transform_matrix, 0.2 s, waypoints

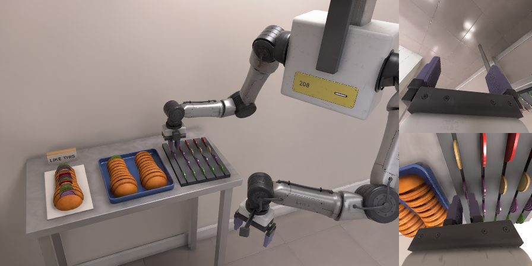R 215 -544 73, 1 0 -100, -85 53 -1, 17. L 450 -3 106, 0 0 -100, 0 -100 0, 94. Camera 1164 311 917, -68 -51 -52, -62 78 4
right matrix: -0.532 -0.847 0.006 0.215 -0.847 0.532 -0.002 -0.544 -0.001 -0.006 -1.000 0.073; gripper: 0.017
left matrix: 1.000 0.001 0.000 0.450 0.001 -1.000 0.000 -0.003 0.000 0.000 -1.000 0.106; gripper: 0.094

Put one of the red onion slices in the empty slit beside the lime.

right matrix: -0.530 -0.848 0.006 0.215 -0.848 0.530 -0.002 -0.544 -0.002 -0.006 -1.000 0.069
